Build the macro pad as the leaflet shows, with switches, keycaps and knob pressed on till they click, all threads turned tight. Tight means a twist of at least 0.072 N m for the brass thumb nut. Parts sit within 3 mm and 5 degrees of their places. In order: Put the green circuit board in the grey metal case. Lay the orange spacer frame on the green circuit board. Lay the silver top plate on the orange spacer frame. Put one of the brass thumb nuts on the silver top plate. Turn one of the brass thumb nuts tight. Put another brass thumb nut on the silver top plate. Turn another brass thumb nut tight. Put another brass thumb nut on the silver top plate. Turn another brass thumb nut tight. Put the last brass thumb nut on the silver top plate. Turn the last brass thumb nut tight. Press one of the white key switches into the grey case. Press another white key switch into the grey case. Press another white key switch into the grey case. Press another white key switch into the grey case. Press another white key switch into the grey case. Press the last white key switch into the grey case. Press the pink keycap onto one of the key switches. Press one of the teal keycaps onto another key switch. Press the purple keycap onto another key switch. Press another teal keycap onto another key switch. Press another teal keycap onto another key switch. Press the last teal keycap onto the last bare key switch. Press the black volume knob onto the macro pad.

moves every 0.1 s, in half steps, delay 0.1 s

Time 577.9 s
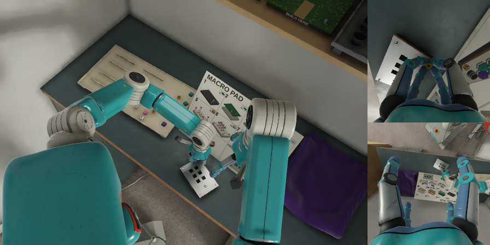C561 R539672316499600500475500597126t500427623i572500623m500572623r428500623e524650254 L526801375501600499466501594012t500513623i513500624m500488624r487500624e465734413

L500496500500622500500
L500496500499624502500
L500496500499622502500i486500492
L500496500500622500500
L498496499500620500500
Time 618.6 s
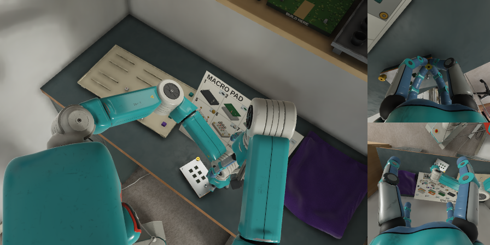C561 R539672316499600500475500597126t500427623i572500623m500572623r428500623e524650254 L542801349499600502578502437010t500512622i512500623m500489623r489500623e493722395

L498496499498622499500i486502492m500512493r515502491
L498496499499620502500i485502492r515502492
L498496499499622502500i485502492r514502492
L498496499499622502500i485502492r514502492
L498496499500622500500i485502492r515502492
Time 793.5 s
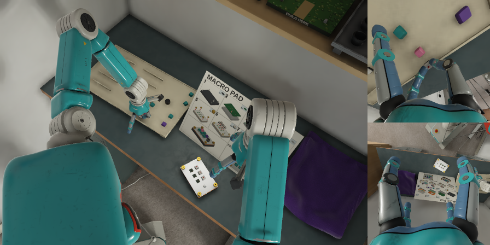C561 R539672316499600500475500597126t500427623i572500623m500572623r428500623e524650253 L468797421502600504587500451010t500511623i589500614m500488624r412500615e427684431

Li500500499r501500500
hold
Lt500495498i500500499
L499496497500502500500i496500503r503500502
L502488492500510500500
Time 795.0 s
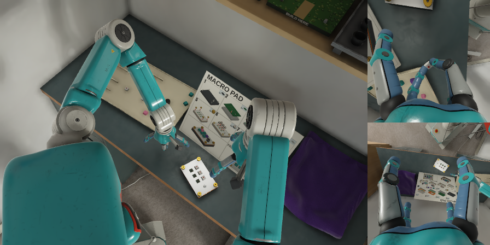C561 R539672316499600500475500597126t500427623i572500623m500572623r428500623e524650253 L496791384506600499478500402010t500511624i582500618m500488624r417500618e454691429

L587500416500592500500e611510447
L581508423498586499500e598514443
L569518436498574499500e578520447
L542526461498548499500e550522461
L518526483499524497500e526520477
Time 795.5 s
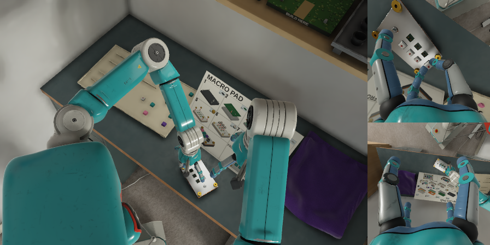C561 R539672316499600500475500597126t500427623i572500623m500572623r428500623e524650253 L517794364504600494417500445010t500511624i582500618m500488624r417500618e480696415

L504516495e509510492
L498504499e500504500
Le497504501
hold
hold
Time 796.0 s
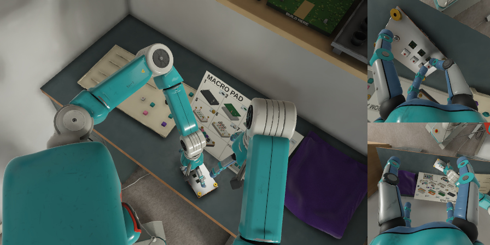C561 R539672316499600500475500597126t500427623i572500623m500572623r428500623e524650253 L518798363504600494414500450010t500511624i582500618m500488624r417500618e484698413

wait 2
L498506499500502500500
L498514499499504502500
L500514500
L500510500
L498508499
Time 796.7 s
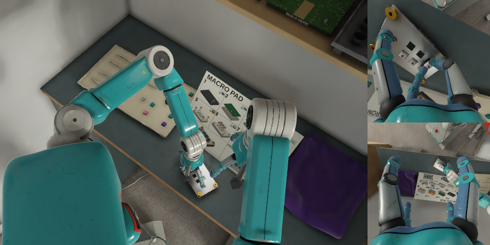C561 R539672316499600500475500597126t500427623i572500623m500572623r428500623e524650253 L518800363503600493413499451010t500511624i582500618m500488624r417500618e484700412

L498506499
hold
L498500499
hold
hold
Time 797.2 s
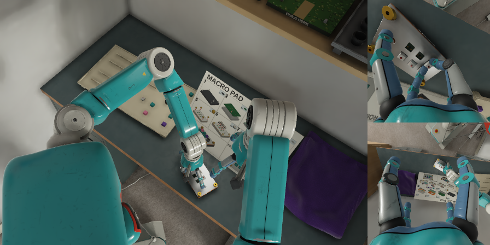C561 R539672316499600500475500597126t500427623i572500623m500572623r428500623e524650253 L518802363503600493413500451010t500511624i582500618m500488624r417500618e484701412

Lt500495498m500506497
Lt500498499m500502499
L498498499t500501500m500499500
Lt500502500m500498500
Lt500503500m500496500
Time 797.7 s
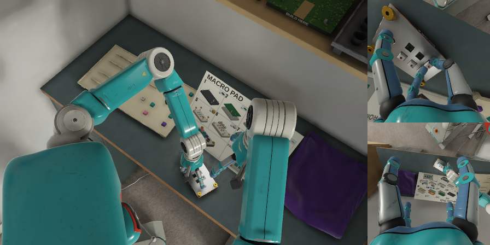C561 R539672316499600500475500597126t500427623i572500623m500572623r428500623e524650253 L518802363503600493413500451011t500513624i582500618m500488624r417500618e484701412

Lt500503500
hold
Lm500496501
Lm500496501
Lm500495502
hold
Lm500494502
L500496500
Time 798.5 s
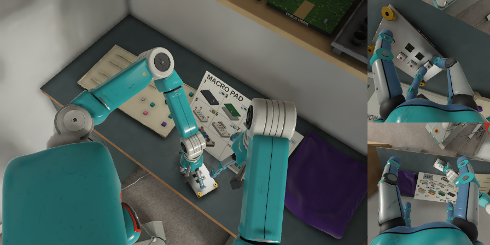C561 R539672316499600500475500597126t500427623i572500623m500572623r428500623e524650253 L518802363503600493413500451016t500516624i582500618m500486623r417500618e484701412

L500490500m500494502
L502484501502500501500t500494499i514500491m500497501r487500490
L502482501507500504500t500493499m500499500
L500482500510500507500m500502499
L500488500t500495500
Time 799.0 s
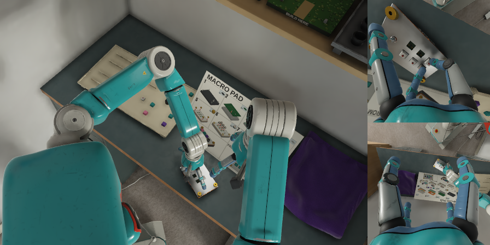C561 R539672316499600500475500597126t500427623i572500623m500572623r428500623e524650253 L519799363501600497413499451014t500510623i594500611m500483624r407500611e485700411

L498494499504500501500t500495500
L498502499t500495500
L498508499t500499499m500502499
L498516499t500497498i499500501m500508497r502500502
L498522499t500498500i500500499m500503500r499500500
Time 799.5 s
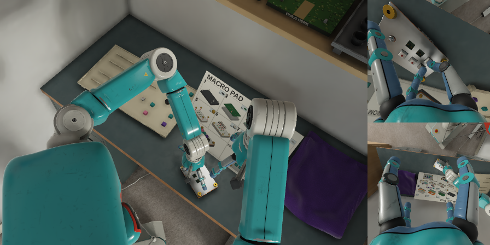C561 R539672316499600500475500597126t500427623i572500623m500572623r428500623e524650253 L519800364500600499413499451006t500505623i596500609m500485623r404500609e487699410

L498526499t500502501m500503501
L501534503m500502502
L503534505t500505503m500501500
Lt500502502i501500499m500505497r501500501
Li499500501r503500503
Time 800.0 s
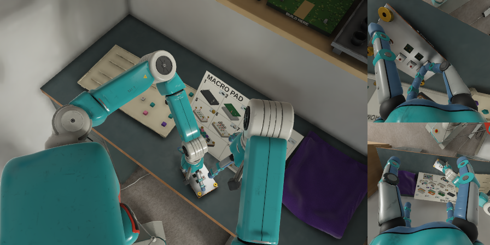C561 R538671316499600500475500597126t500427623i572500623m500572623r428500623e524650253 L518802363500600499413500451000t500500618i593500612m500488623r405500609e487701409

Li498500501r504500504
L505526506
L505502506t500506505i501500499m500504499r501500501
L505478506t500512505i504500497m500499500r497500497
L503464503t500515504i506500496m500496501r494500495
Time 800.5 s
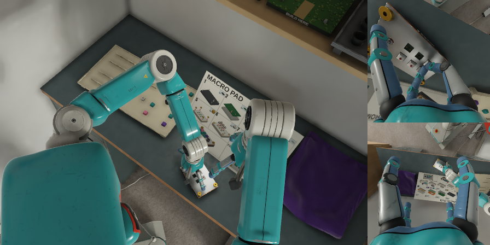C561 R539672316499600500475500597126t500427623i572500623m500572623r428500623e524650253 L518801363500600499413500451000t500502620i591500613m500490622r409500613e487701409

L496456501500498500500
L482450511500494500500m500496501r495500495
L469450526500494500500i501500499r498500498e468458530
L444462550500492500500i502500498r498500498e444458545
L419478571500490500500r498500498e420468552
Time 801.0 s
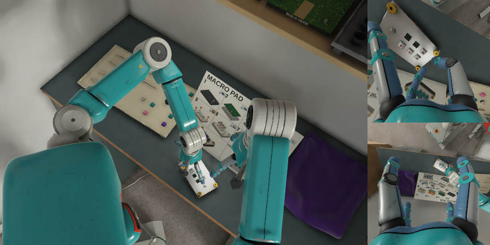C561 R539672316499600500475500597126t500427623i572500623m500572623r428500623e524650253 L514789367500600499415500448018t500516623i595500610m500484623r406500610e482693414

L406490579500490500500
L404496583500490500500r497500497
L410498587500490500500
L416498593500490500500
L424498600502490501500
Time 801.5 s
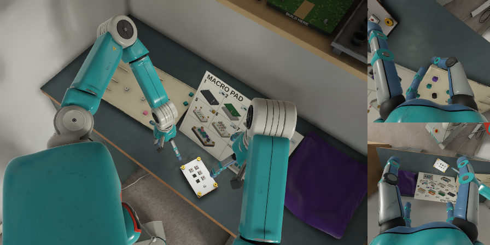C561 R539672316499600500475500597126t500427623i572500623m500572623r428500623e524650253 L488788392501600499421500439018t500516623i595500610m500484623r406500610e450684429

L431498606501488503500
L442498612499488502500
L453498615500490500500
L463498618502490501500
L466498619502490501500
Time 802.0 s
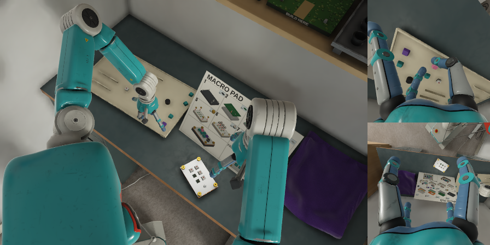C561 R539672316499600500475500597126t500427623i572500623m500572623r428500623e524650253 L475788419500600500427500432018t500516623i595500610m500484623r406500610e431679430

L473500613500490500500
L477504600500492500500e500500500
L485510569
L490514539
L495510515
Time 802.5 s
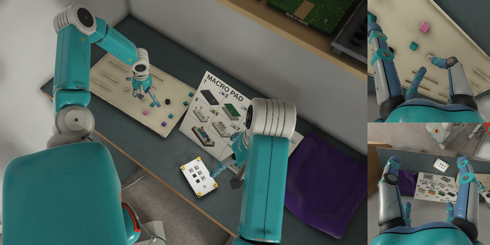C561 R539672316499600500475500597126t500427623i572500623m500572623r428500623e524650253 L469790444500600500432500427018t500516623i595500610m500484623r406500610e426678430

hold
hold
hold
hold
L498510499
L498522499
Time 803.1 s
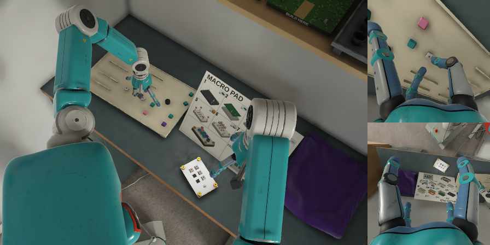C561 R539672316499600500475500597126t500427623i572500623m500572623r428500623e524650253 L468791446500600500431500427018t500516623i595500610m500484623r406500610e428679430

L497532497
L497536497
L498530499
L498520499
L498510499
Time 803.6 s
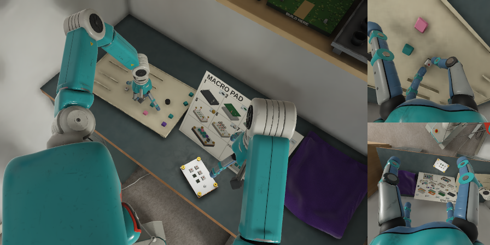C561 R539672316499600500475500597126t500427623i572500623m500572623r428500623e524650253 L468799445500600500431500427018t500516623i595500610m500484623r406500610e433684431

hold
L500498500
Lt500496500m500504500r498500498
Lm500505500
Lt500495500m500505500
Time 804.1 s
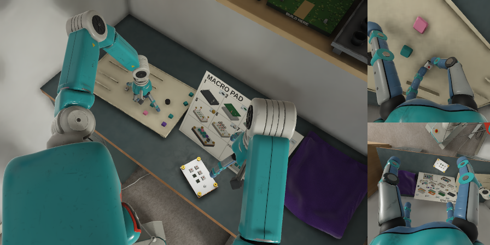C561 R539672316499600500475500597126t500427623i572500623m500572623r428500623e524650253 L468801445500600500431500427015t500514623i595500610m500485623r406500611e434685431

hold
Lt500497498i501500499m500505497r498500498
Lt500496497i498500501m500507496r501500500
L498496499t500495497i497500503m500509496r502500502
L498488499i497500503m500507497r502500502
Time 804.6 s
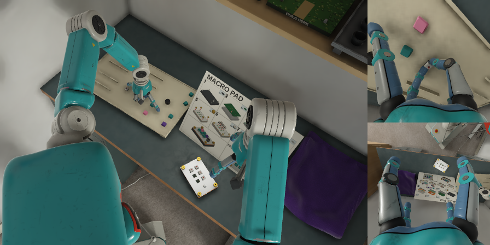C561 R539672316499600500475500597126t500427623i572500623m500572623r428500623e524650253 L468801445500600500431500427011t500512623i593500612m500488623r408500613e433685431

L500478500i498500502r501500501
L500474500m500507497r501500501
L498476499
L498484499
hold
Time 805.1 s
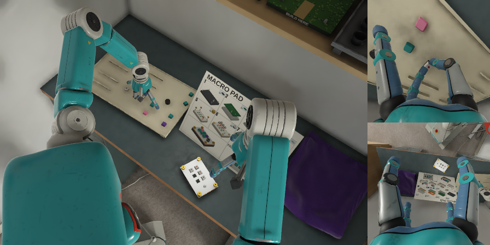C561 R539672316499600500475500597126t500427623i572500623m500572623r428500623e524650253 L468796445500600500431500427010t500512623i589500614m500488623r410500614e431682431

hold
hold
L502488492500502500500
L504476480500504500500
L512474449500508500500
L518480416500510500500
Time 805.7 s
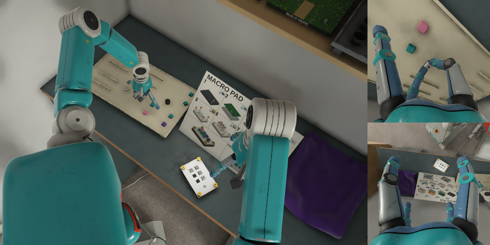C561 R539672316499600500475500597126t500427623i572500623m500572623r428500623e524650253 L469793443500600500430500428010t500512623i589500614m500488623r411500614e429680430

L526488393500512500500
L530494384500512500500
L536498381498512499500
L539498382499512497500
L549498385499512497500
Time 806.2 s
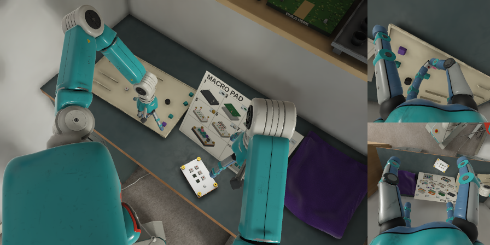C561 R539672316499600500475500597126t500427623i572500623m500572623r428500623e524650253 L476791416500600500423500436010t500512623i589500614m500488623r411500614e433681430

L556498388498512499500
L567498393500514500500e601532486
L573498401500514500500e612530472
L580498406498514499500
L585498410498512499500
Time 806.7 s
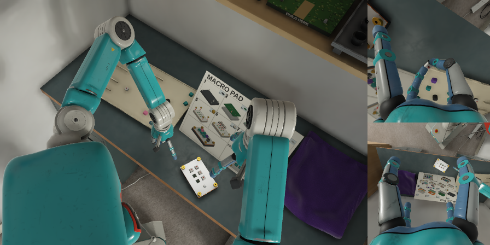C561 R539672316499600500475500597126t500427623i572500623m500572623r428500623e524650253 L492791387500600499416500446010t500512623i589500614m500488623r411500614e457689427

L588498413500512500500
L588500415500512500500
L579508422500512500500
L567518433499510497500
L542526459499508497500e542524459
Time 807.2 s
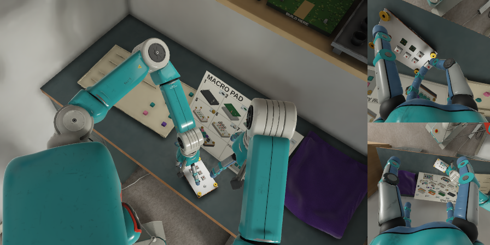C561 R539672316499600500475500597126t500427623i572500623m500572623r428500623e524650253 L515792364500600499410499456010t500512623i589500614m500488623r411500614e483696413

L518526483
L504516495
L498504499
hold
hold
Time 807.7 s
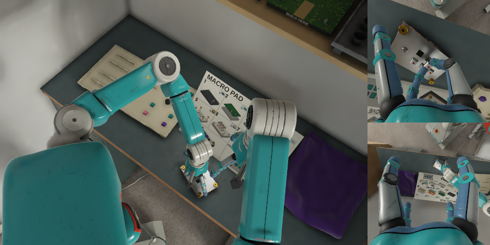C561 R539672316499600500475500597126t500427623i572500623m500572623r428500623e524650253 L522798358500600498409500460010t500512623i589500614m500488623r411500614e489701407

hold
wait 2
L498510499502498501500
L498520499
L498520499
L498514499
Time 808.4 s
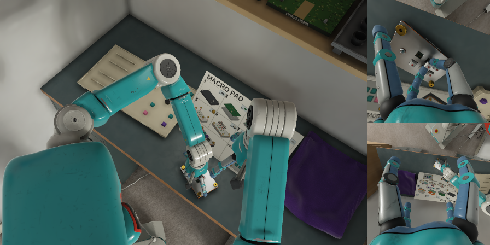C561 R539672316499600500475500597126t500427623i572500623m500572623r428500623e524650253 L522800358500600499409500459010t500512623i589500614m500488623r411500614e489702407

hold
hold
L500498500
hold
hold
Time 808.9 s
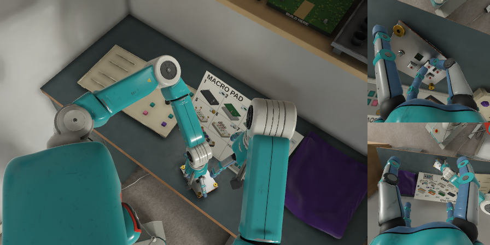C561 R539672316499600500475500597126t500427623i572500623m500572623r428500623e524650253 L522802358500600499409500459010t500512623i589500614m500489623r411500614e490704406

hold
Lt500496498i499500501m500506497r501500500
Lt500498500i499500500m500502499
Lt500501500i501500500m500499500r499500500
Lt500502500m500498500
Lm500497500
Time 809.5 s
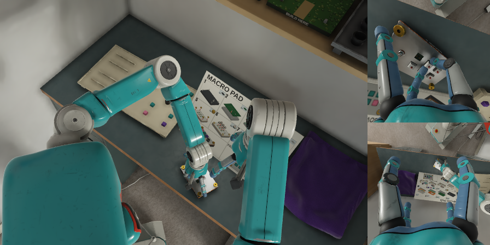C561 R539672316499600500475500597126t500427623i572500623m500572623r428500623e524650253 L522802358500600499409500459012t500514623i588500615m500488623r411500614e490704406

Li501500499
hold
hold
Lm500497501
L498496499
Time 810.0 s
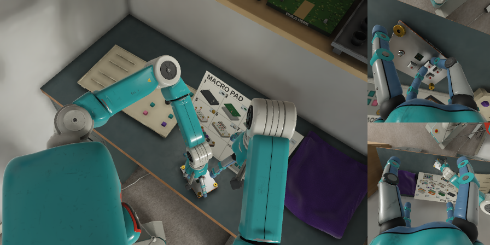C561 R539672316499600500475500597126t500427623i572500623m500572623r428500623e524650253 L522802358500600499409500459013t500515623i589500614m500488622r411500614e490704406

Lm500496502
L500492500
L500486500t500497500i507500494m500499501r494500495
L500480500t500495500m500504500r493500494
L499480502t500495500m500506500r494500495
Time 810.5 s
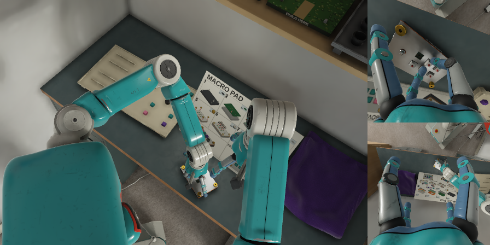C561 R539672316499600500475500597126t500427623i572500623m500572623r428500623e524650253 L522800358500600499409500459014t500513623i592500612m500485624r408500612e490703406

L499486502501500503500t500495500
Lt500495500m500506500
L499502497500500500500t500495500m500506500
L499508497t500495500m500506500
L498514499t500496498i499500501m500506497r501500501
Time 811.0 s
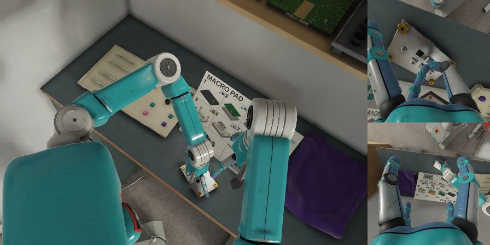C561 R539672316499600500475500597126t500427623i572500623m500572623r428500623e524650253 L522799358499600500409499459000t500506624i596500608m500493624r404500608e490701407

L498520499t500494497i496500503m500509495r505500504
L497528501i495500504m500509495
L495540503i495500504r505500504
L497544503i496500503r505500504
Li496500503r505500504
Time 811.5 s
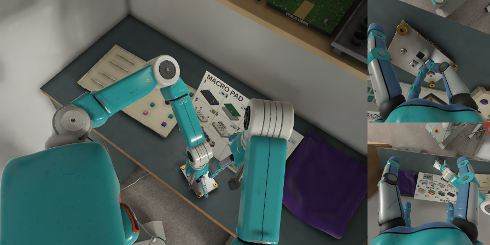C561 R538671316499600500475500597126t500427623i572500623m500572623r428500623e524650253 L522800358501600500409501459000t500502621i591500612m500493624r409500612e490703406

L504500501500500500500i496500503r506500504
L503500503500500500500
Li496500503
Li496500503r503500502
L502504501i496500503
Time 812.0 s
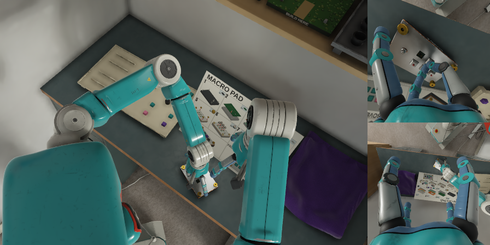C561 R539672316499600500475500597126t500427623i572500623m500572623r428500623e524650253 L522800358500600500409500459000t500503623i586500616m500494624r415500617e490703406

L502502501
hold
L499498502m500509495
Lt500497498m500508495
Lt500498498i500500499m500506496r499500499
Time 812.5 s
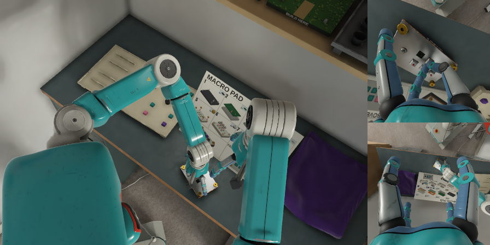C561 R539672316499600500475500597126t500427623i572500623m500572623r428500623e524650253 L522800358501600500409500459000t500503623i583500618m500494624r417500618e490703406

L500496500i501500499
L498492499t500502500i504500497m500502498r496500497
L498486499t500509500i509500494m500494499r491500494
L498472499500498500500t500513501i512500491m500489500r490500493
L495460503500494500500r491500494
L480452517500490500500r494500495
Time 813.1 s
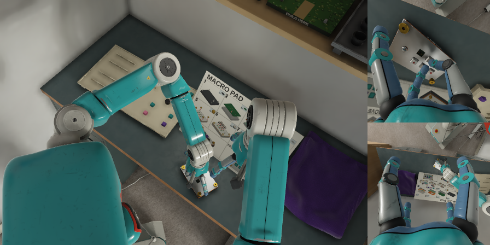C561 R539672316499600500475500597126t500427623i572500623m500572623r428500623e524650253 L522797358501600500409500458007t500511623i590500613m500490623r410500613e489701407

L461450536500486500500i503500498
L434464563500482500500m500499500
L411482583500480500500t500499500r497500497
L400494592500478500500m500501500
L401496593500478500500r497500497e391472554
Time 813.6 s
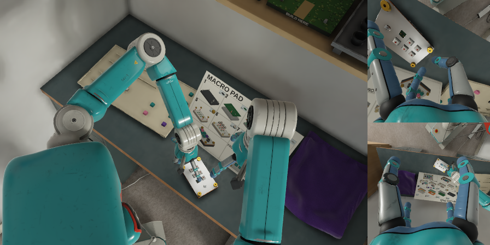C561 R539672316499600500475500597126t500427623i572500623m500572623r428500623e524650253 L509788371501600500416501446020t500517623i597500608m500483623r406500611e475692419

L404498598499478502500r497500497e386468543
L411498602499478502500e385464533
L414500605500478500500
L419498611502478501500
L423498612502478501500
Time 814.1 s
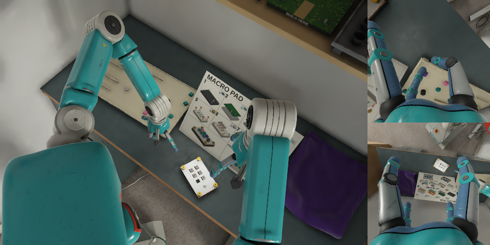C561 R539672316499600500475500597126t500427623i572500623m500572623r428500623e524650253 L485788397501600499429500430019t500516623i596500608m500484623r406500611e443683430

L426496613500478500500
L430496616499478502500
L433498617499480502500
L435498618500480500500
L437498619500478500500
